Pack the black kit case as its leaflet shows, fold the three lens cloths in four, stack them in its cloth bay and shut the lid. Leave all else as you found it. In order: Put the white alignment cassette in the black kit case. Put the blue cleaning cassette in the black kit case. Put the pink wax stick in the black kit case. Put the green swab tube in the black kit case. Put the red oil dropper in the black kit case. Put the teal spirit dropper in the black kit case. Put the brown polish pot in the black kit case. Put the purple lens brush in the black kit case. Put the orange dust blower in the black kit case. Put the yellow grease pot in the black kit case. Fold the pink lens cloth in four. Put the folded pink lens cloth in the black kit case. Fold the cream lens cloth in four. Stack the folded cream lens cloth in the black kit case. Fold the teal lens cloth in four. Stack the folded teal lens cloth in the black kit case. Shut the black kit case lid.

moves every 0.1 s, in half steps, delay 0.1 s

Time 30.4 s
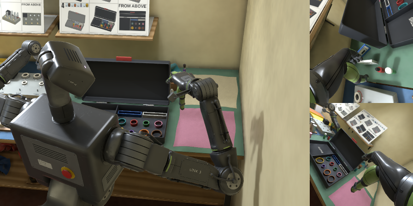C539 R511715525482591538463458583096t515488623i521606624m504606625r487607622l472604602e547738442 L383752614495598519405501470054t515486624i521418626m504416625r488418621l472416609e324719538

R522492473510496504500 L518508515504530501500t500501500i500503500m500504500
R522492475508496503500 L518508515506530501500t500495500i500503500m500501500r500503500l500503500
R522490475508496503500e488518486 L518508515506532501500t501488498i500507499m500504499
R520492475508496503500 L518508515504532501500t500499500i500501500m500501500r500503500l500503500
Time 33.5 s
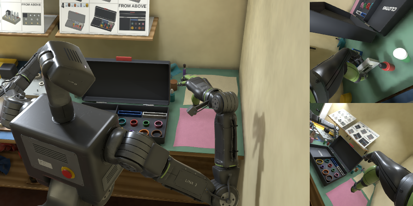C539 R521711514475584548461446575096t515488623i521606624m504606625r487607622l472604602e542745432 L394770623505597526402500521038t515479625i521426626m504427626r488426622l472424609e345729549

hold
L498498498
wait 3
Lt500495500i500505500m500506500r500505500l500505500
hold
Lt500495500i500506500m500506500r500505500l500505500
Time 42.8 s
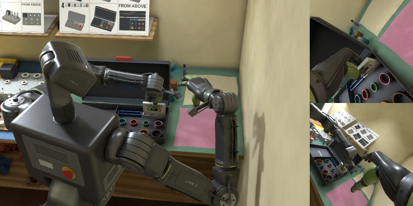C539 R521711514475584549462445574096t515488623i521606624m504606625r487607622l472604602e542745432 L489765572476597505473498404007t514466624i521444625m504444626r487447622l472447609e417709553

L496496497
L496496499
hold
Lt500483495i499510496r501505498
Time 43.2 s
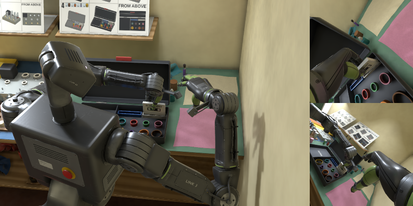C539 R521711514475584549462445574096t515488623i521606624m504606625r487607622l472604602e542745432 L489765572476597505473498404007t514466624i521444625m504444626r487447622l472447609e418709553

hold
hold
L498498498
L498494498
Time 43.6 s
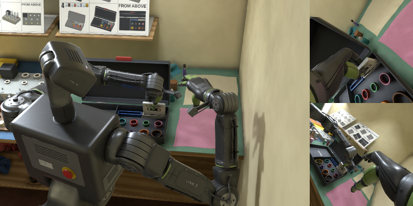C539 R521711514475584549462445574096t515488623i521606624m504606625r487607622l472604602e542745432 L489765572476597505473498404007t514466625i520444625m504444626r487447622l472447609e417709553

L498492500500496498500
L498494500498490500500
L498496498496488499500
L498498498
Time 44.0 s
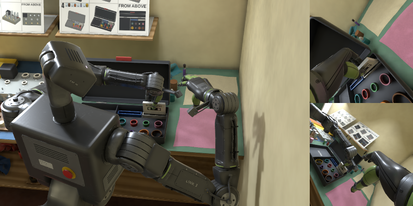C539 R521711514475584549462445574096t515488623i521606624m504606625r487607622l472604602e542745432 L489764572476597504476498403007t515466625i520444625m504445626r487447621l472447609e418709552

L498498500500498500500
L498502500
L498504500
L498504500
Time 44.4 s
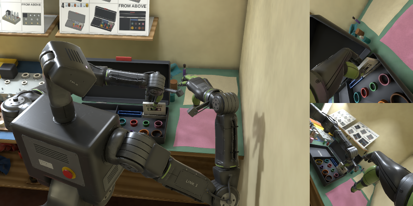C539 R521711514475584549462445574096t515488623i521606624m504606625r487607622l472604602e542745432 L490765571476597502479497402007t515466625i520444625m504445626r487447621l472447609e419709552

L498506500
L498508498
L498498500
hold
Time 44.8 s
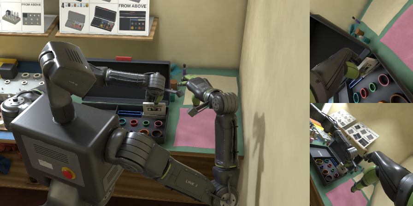C539 R521711514475584549462445574096t515488623i521606624m504606625r487607622l472604602e542745432 L490765571476597502479497402007t514466625i520444625m504445626r487448621l472447609e419710552

hold
hold
L496498497
hold
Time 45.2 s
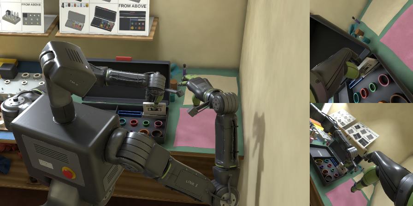C539 R521711514475584549462445574096t515488623i521606624m504606625r487607622l472604602e542745432 L490765572476597502479497402007t514466625i520444625m504445626r487448621l472447609e419710552

hold
L496496499
L496494497
L498494498498502500500
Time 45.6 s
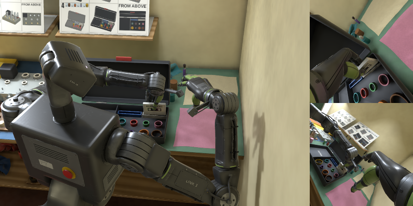C539 R521711514475584549462445574096t515488623i521606624m504606625r487607622l472604602e542745432 L490765572476597502479497402007t514466625i520444625m504445626r487448621l472447609e419710552

L498496498496504501500t500482494m500502499r501503498
hold
hold
L496500499
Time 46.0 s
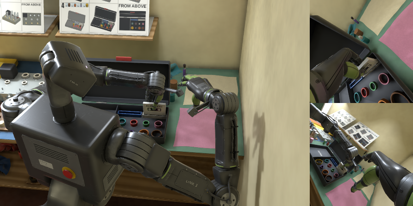C539 R521711514475584549462445574096t515488623i521606624m504606625r487607622l472604602e542745432 L490764571475597500478495403007t515466625i520444625m504444626r488447621l472447609e419709552

Lr500502499
L498502500
L498502500
L498504498
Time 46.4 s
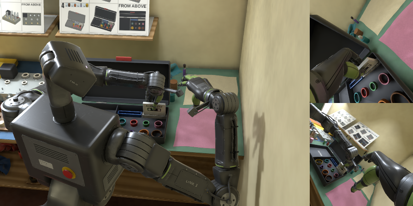C539 R521711514475584549462445574096t515488623i521606624m504606625r487607622l472604602e542745432 L490765571475597500478495403007t515466625i520443625m504444626r488447621l472447609e419710552

L496504497
L496506497
L496506499
L498508500
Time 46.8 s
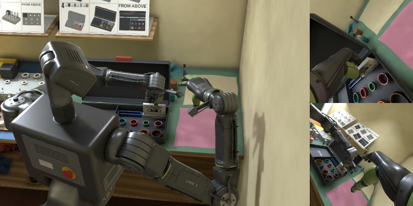C539 R521711514475584549462445574096t515488623i521606624m504606625r487607622l472604602e542745432 L490766571475597500478495403007t515466625i520443625m504444626r488447621l472447609e419710552

L498508500
L498506498
L498504498
L498502500
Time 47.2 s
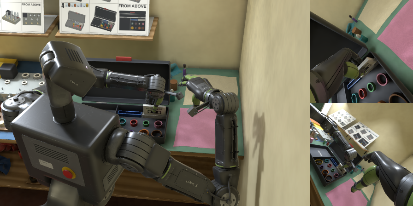C539 R521711514475584549462445574096t515488623i521606624m504606625r487607622l472604602e542745432 L490769571475597500478495403007t515466625i520443625m504444626r488447621l472447609e419712551

L496502499
hold
hold
Lt500486495i500508497
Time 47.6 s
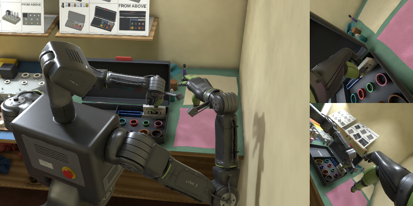C539 R521711514475584549462445574096t515488623i521606624m504606625r487607622l472604602e542745432 L489769571475597501478495403007t515466625i520443625m504444626r488447621l472447609e419712551

Lt500494499i500503499m500501500r500501500
Lt500501500i500499500m500499500r500499500l500499500
Lt500503500i500497500m500497500r500497500l500497500
Lt500505500i500495500m500495500r500496500l500495500
Lt500508499i500491499m500490499r500488500l500486500
Lt500505500i501493500r500491500l500488500
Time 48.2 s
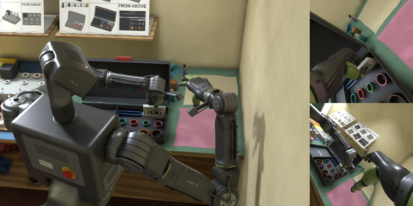C539 R521711514475584549462445574096t515488623i521606624m504606625r487607622l472604602e542745432 L489769571475597500478495403015t515470625i520439625m504440626r487443621l472444609e419712551

Lt500502500i501496500m500495500r500492500l500491500
Lm500499500l500496500
hold
hold
hold
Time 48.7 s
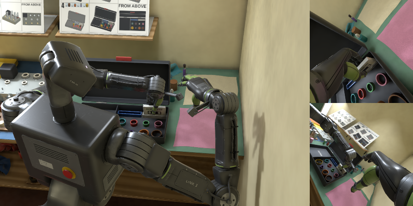C539 R521711514475584549462445574096t515488623i521606624m504606625r487607622l472604602e542745432 L489769571475597500478495403025t515473625i521434625m504434625r487433621l472432609e419712551

hold
L496498499
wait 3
L498492500
L498484498m500499500l500499500
L496472497
L494460497t500501500i500499500r500499500l500498500
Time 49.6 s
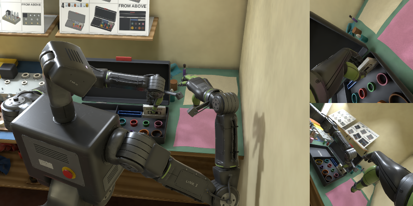C539 R521711514475584549462445574096t515488623i521606624m504606625r487607622l472604602e542745432 L489768571475597500478495403025t515473625i521434625m504433625r487433621l472431609e419712552

L484452497500502500500
L472450496500502498500i500498500m500499500r500498500
L454452495503504496500e455476525
L436458492503506496500t500501500m500498500l500499500e436478530
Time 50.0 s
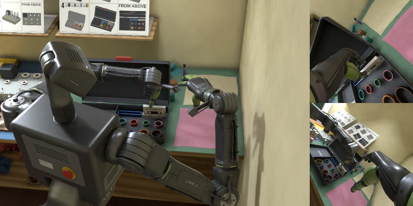C539 R521711514475584549462445574096t515488623i521606624m504606625r487607622l472604602e542745432 L486758570476597501476495403027t515474625i521432625m504432625r487432621l472430609e415708554

L422462494503506496500r500499500e426480531
L416466495503506496500t500502500i500499500r500499500l500498500e419484528
L413472496503506496500
L411478500503506496500i500499500m500499500r500499500
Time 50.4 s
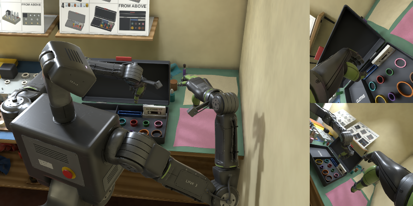C539 R521711514475584549462445574096t515488623i521606624m504606625r487607622l472604602e542745432 L469750570480598505471499404029t514475625i521431625m504431625r487430622l472428609e399703561

L408486506502506498500i500499500
L407490510500508498500t501501500i500499500m500499500r500499500l500499500
L409492512500508498500e401494498
L409492512500506498500t500501500i500499500m500499500r500499500e398488492
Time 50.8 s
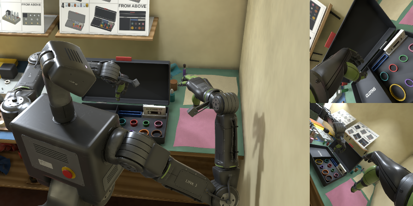C539 R521711514475584549462445574096t515488623i521606624m504606625r487607622l472604602e542745432 L450748571482598508466501406031t515476625i521430625m504430625r487429622l472427609e379703564

L409492510500506498500
L409494510502506498500t500501500i500499500m500499500r500499500l501499500
L409494510502508498500
L407492512500508498500t500501500i500499500m500499500r500499500l500499500
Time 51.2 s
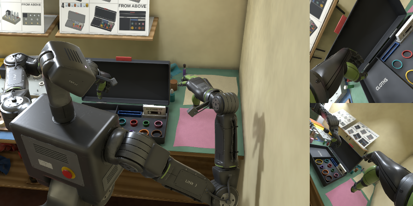C539 R521711514475584549462445574096t515488623i521606624m504606625r487607622l472604602e542745432 L431747574484598510462503408033t515477625i521429625m504429625r487428622l472427609e356701560

L409492512500506498500t500501500l500499500
L411494512502508498500t500501500i500499500m500499500r500499500
L417494513502512498500l500499500
L422496518503514496500t500501500
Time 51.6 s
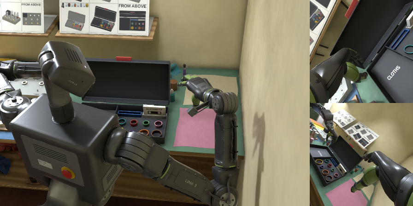C539 R521711514475584549462445574096t515488623i521606624m504606625r487607622l472604602e542745432 L412746577486598512456505410035t515478625i521428625m504428625r487427622l473426609e333701549

L429498523503520496500
L437500528501526494500
L442500533501530494500
L444500534503532494500t500501500i500499500m500499500r500499500l500499500
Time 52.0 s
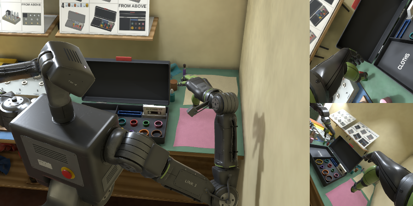C539 R521711514475584549462445574096t515488623i521606624m504606625r487607622l472604602e542745432 L398746582492599515442507419036t515479625i521428625m504428625r487427622l472425609e316700533

L446500534505532495500
L448502536505532495500
L457504544503532492500
L469508552503532492500
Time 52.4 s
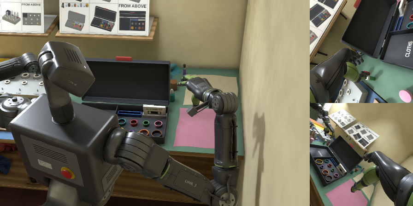C539 R521711514475584549462445574096t515488623i521606624m504606625r487607622l472604602e542745432 L387746590499598518425511435037t515479625i521427625m504427625r487426622l472424609e309699522

L490512563503530492500
L507516572501530492500
L518518578501530492500
L524520581502530490500e551512573
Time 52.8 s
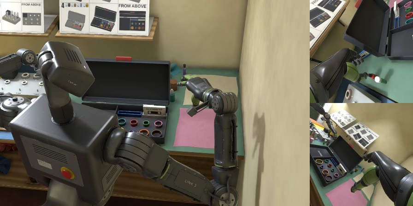C539 R521711514475584549462445574096t515488623i521606624m504606625r487607622l472604602e542745432 L385749605510598518413517453038t515479625i521427625m504427625r487426622l472424609e312700527

L526520577502528490500
L528516569501524492500
L534518552501516494500
L540514541503510496500
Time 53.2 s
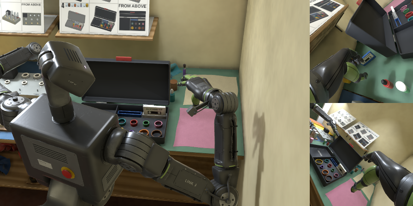C539 R521711515475584548462445574096t515488623i521606624m504606625r487607622l472604602e542745432 L392754621519597515407523471038t515479625i521427625m504427625r487426622l472424609e324704542

L544514531502506498500
L547514524
L547514522502502500500
L547512522
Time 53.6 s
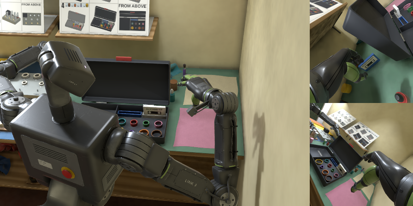C539 R521711515475584549462445574096t515488623i521606624m504606625r487607622l472604602e542745432 L402758627521597514406524475038t515479625i521427625m504427625r487426622l472424609e335707550

L544510519500502498500
L536508516
L525506510
L515502506502500500500
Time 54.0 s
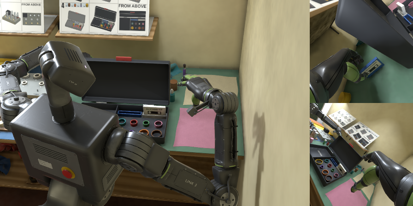C539 R521711515475584549462445574096t515488623i521606624m504606625r487607622l472604602e542745432 L411760632522596514406525476038t515479625i521427625m504427625r487426622l472424609e344710555

L506500503
hold
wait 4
L501498496
hold
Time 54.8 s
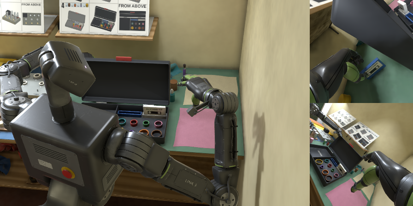C539 R521711514475584549462445574096t515488623i521606624m504606625r487607622l472604602e542745432 L412761633522596515406525477038t515479625i521427625m504427625r487426622l472424609e347711556

hold
L500496498
hold
L500498498
L500502498
L500504498
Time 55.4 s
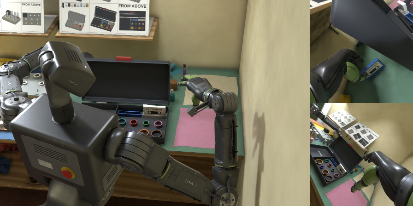C539 R521711514475584549462445574096t515488623i521606624m504606625r487607622l472604602e542745432 L412761632522596515406525477038t515479625i521427625m504427625r487426622l472424609e346711556

L500510500
L502518500i500501500m500501500r500501500
L502524500e512508504
L502526500t500499500l500501500e510510500
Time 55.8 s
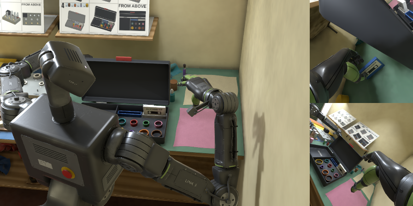C539 R521711514475584549462445574096t515488623i521606624m504606625r487607622l472604602e542745432 L413764633522596515406525477037t515479625i521427625m504427625r487427622l472424609e347712556

L502524500e510514500
L502522498500500498500e510512502
L500514500
L500508498
